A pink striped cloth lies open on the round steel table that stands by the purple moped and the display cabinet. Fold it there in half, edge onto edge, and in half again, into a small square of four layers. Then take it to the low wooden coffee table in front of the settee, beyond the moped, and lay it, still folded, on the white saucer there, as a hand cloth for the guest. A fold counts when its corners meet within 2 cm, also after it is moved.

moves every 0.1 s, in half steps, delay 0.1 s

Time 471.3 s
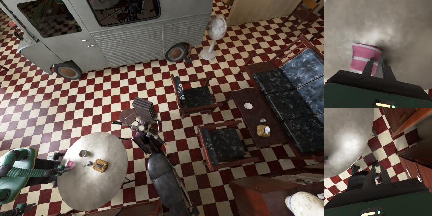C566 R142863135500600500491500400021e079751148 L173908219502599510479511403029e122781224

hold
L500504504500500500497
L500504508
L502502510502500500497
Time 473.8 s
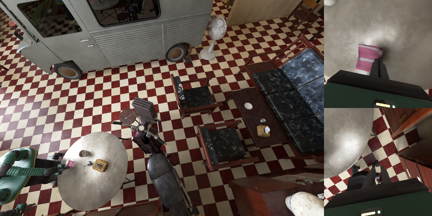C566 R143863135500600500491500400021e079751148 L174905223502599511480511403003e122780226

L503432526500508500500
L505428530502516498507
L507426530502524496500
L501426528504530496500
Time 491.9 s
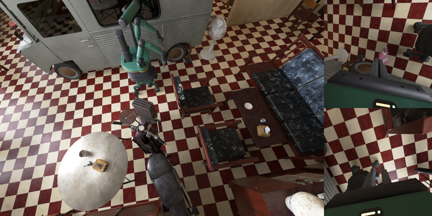C566 R490863580500600500512500401021e422751579 L490858690534594504407534488003e400748684

B558504497
B560504497
B562505497
B564505497
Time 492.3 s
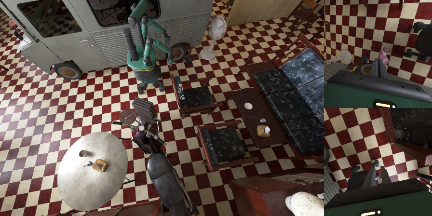C566 R515863584500600500511500401021e447751583 L516858694534594504407534489003e426748688

B566505497
B567504497
B568504496
B570505496
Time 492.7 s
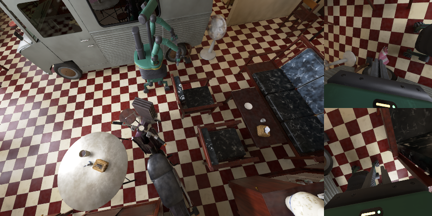C566 R544863589500600500510500400021e475751589 L546858698534594504407534490003e455748694

B571505497
B572505497
B573505496
B574505496
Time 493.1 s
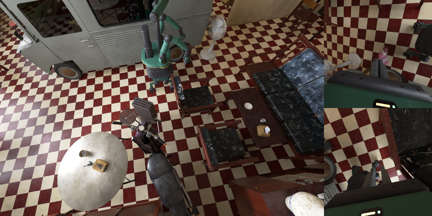C566 R579863594500600500508500400021e514751595 L582858703534594503406534491003e495748700

B574505496
B574505496
B574505496
B575506497
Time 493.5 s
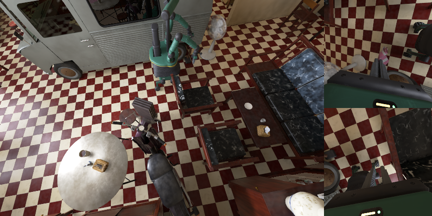C566 R607863597500600500507500400021e538751598 L611858706534594503406534492003e520748704

B575506497
B574505496
B574505496
B573505496
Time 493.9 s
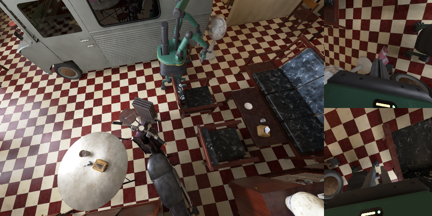C566 R643863601500600500506500400021e578751604 L649858711534594502406534493003e562748710

B572505496
B572505496
B571505497
B569505497
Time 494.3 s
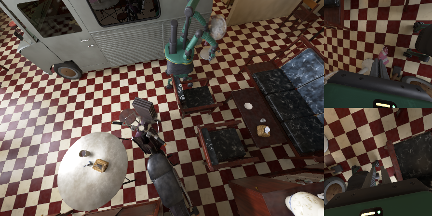C566 R671863604500600500505500400021e602751607 L678858713534594502406534494003e587748713

B568505496
B567504496
B565504497
B563505497
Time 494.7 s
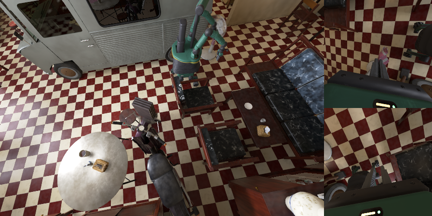C566 R704863607500600500504500400021e638751611 L712858716534594502406534496003e625748718

B562505497
B560504497
B558504497
B555504497
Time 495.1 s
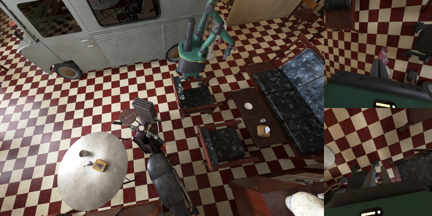C566 R727863609500600500503500400021e658751614 L736858718534594501406534496003e646748720

B553503497
B550503498
B548504498
B545504498
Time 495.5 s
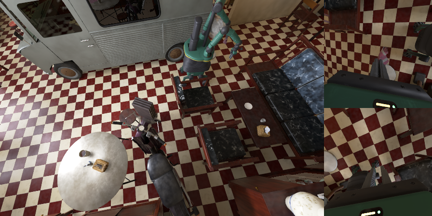C566 R752863611500600500502500400021e687751616 L762858720534594501406534497003e675748723

B543503498
B540502498
B537502498
B533502498
